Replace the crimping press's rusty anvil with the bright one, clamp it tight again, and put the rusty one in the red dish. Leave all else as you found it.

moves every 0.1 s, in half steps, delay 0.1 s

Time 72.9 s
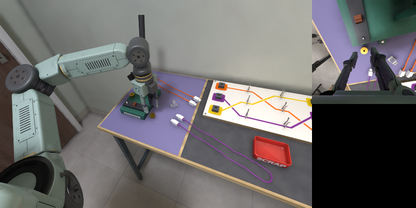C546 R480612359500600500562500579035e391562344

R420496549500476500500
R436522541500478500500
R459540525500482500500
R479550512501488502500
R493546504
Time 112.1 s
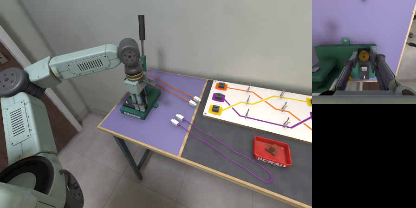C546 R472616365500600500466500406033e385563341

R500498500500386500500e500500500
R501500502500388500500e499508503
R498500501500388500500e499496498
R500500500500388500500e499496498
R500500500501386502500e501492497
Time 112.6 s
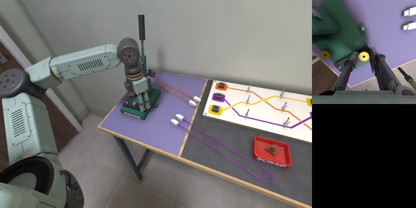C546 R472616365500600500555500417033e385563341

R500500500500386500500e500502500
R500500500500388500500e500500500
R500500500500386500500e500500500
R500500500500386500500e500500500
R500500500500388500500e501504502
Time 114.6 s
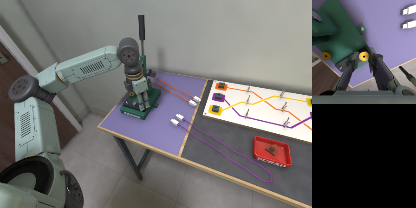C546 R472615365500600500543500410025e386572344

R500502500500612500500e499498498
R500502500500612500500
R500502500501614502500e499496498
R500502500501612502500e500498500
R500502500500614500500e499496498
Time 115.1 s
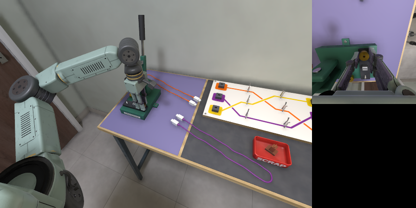C546 R472615365500600500444500417025e386572344

R498502501500614500500e497502499
R500502500500610500500e501504502
R500502500501610502500e502494499
R500502500500612500500
R500502500500616500500e499496498
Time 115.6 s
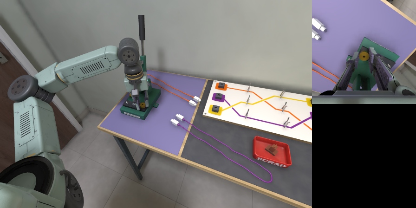C546 R472615365500600500400500507025e386571344

R500502500501606502500
R500502500501566502500e501502502
hold
hold
hold
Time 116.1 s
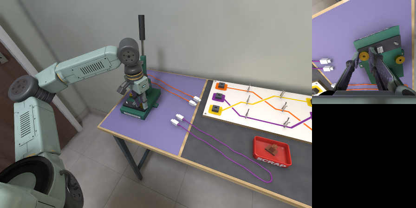C546 R472615365500600500430500571025e386572345

R500502500500454500510
R500502500500406500508
R500500500500386500500
R500500500500386500500
R500500500500390500500
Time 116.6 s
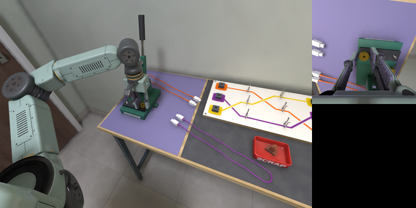C546 R472616365500600500403500524033e385567343

R498500501500386500500e501484493
R500498500500386500500e501494497
R500500500500390500500e501504502
R500500500500388500500e500500500
R500500500500388500500e498504501
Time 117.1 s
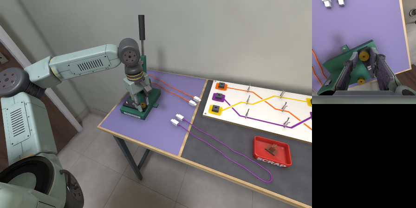C546 R472616365500600500423500436033e385563341

R500500500500386500500e499498498
R500500500500388500500e498504501
R500500500500390500500e497500499
R500500500502386499500e498504501
R500500500500386500500
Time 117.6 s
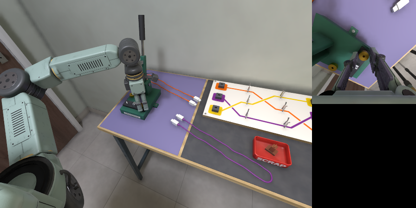C546 R472616365500600500526500403033e385563341

R500500500500386500500e500498500
R500498500500388500500e502496499
R500500500500390500500e501504502
R500500500500388500500e499498498
R500500500500388500500e499506503
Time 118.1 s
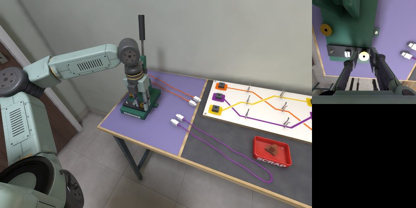C546 R472616365500600500597500475033e385562341

R500500500500386500500e502496499
R500500500500388500500e501504502
R500500500500388500500e502496499
R500500500500404500467e500510504
R500500500500480500500e501532513
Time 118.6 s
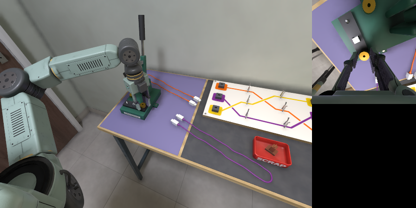C546 R472616365500600500577500564033e385562340

R500502500500564500500
R500500500500604500500
R500500500500612500500
R500500500500614500500e501516506
R500500500500612500500e502506503
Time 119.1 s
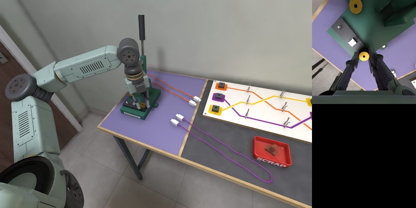C546 R472616365500600500594500533025e386571344

R500500500500612500500e500498500
R500500500500616500500e500500500
R500500500500614500500e501506502
R500500500500612500500e499496498
R500500500500612500500
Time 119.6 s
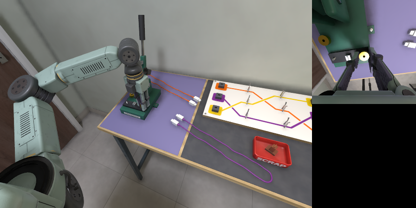C546 R472616365500600500576500435025e386572344

R500500500500614500500e499496498
R500500500500612500500e502496499
R500500500500612500500e499496498
R500502500500612500500e500500500
R500502500500610500500e501504502
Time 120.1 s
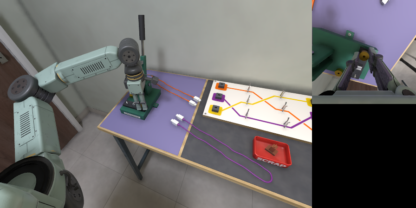C546 R472616365500600500491500400025e386572344

R500502500500614500500e502496499
R500502500500612500500
R500502500500612500500e499496498
R500502500500612500500
R500502500500614500500e499498498
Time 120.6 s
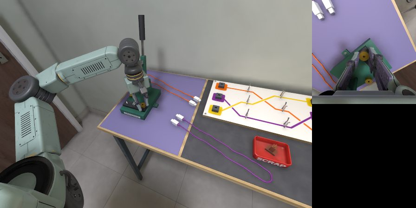C546 R472616365500600500406500466025e386572344

R500502500500614500500e499496498
R500502500500610500500
R500502500500606500500e500500500
R500502500500568500500e499484494
R500502500500524500500
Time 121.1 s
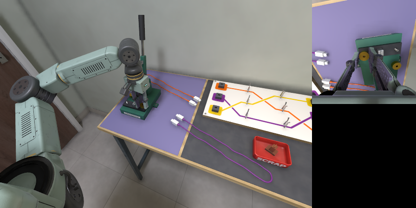C546 R472616365500600500417500556025e386572345

hold
hold
R500502500500454500510
R500500500500406500508
R500500500500388500500
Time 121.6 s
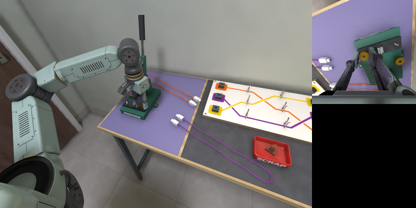C546 R472616365500600500422500562025e386569344

R500500500500386500500
R500500500500386500500e501482493
R500498500500386500500
R500500500500386500500e498502501
R500500500502386499500e498504501
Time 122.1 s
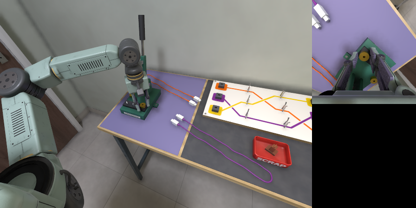C546 R472616365500600500404500473033e386562340

R500500500502388499500e499510503
R498500501500390500500e499498498
R500500500500388500500e501502502
R500500500500386500500e502496499
R500500500500386500500e499506503
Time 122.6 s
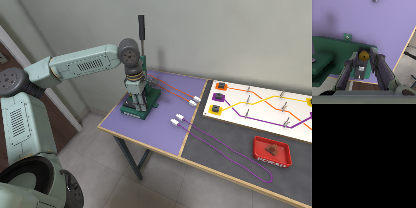C546 R472616365500600500475500403033e385563341

R500500500500386500500e499498498
R500500500500388500500e498504501
R500500500500386500500e499496498
R500500500500388500500e499496498
R500500500500388500500e499496498
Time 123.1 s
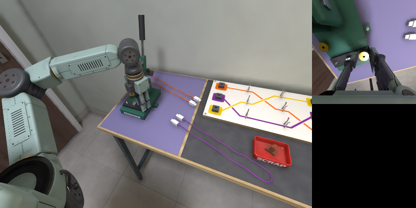C546 R472616365500600500571500430033e385563341

R500500500500388500500e500502500
R500500500500386500500e500500500
R500500500500386500500e501502502
R500498500500386500500e500498500
R500500500500388500500e501504502
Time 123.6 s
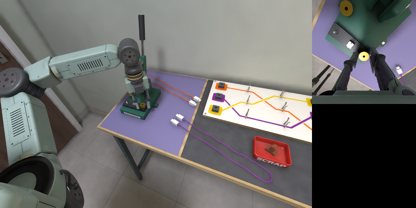C546 R472616365500600500593500536033e385562341

R500500500500404500467e501506502
R500500500500480500500
R500500500500564500500
R500500500500604500500
R500502500500614500500e504544519
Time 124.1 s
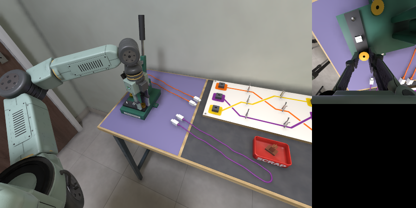C546 R472616365500600500566500575026e385566342

R502502499500614500500
R502502499500612500500e502508503
R500502500500612500500
R500502500500610500500e498494497
R500502500500614500500
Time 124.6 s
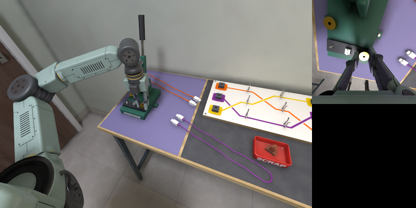C546 R472616365500600500596500472025e386572345

R500502500500614500500e499496498
R500502500500614500500e499494498
R500502500500614500500e500500500
R500502500500612500500e499498498
R500502500500612500500
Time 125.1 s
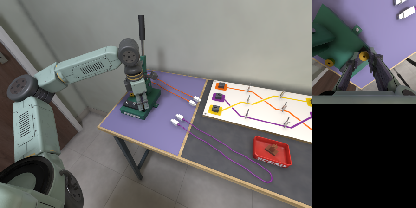C546 R472616365500600500533500405025e386572344

R500502500500614500500e502496499
R500502500500612500500
R500502500501610502500e502494499
R500502500501614502500e502494499
R500502500500614500500e501504502
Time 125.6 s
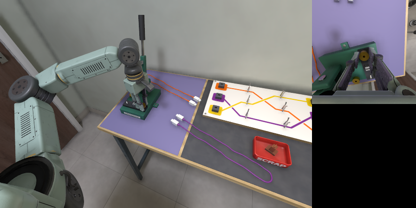C546 R472616365500600500428500431025e386572344

R500502500500612500500e502496499
R500502500500614500500
R500502500501612502500e502496499
R500502500501614502500e503498501
R500502500501606502500
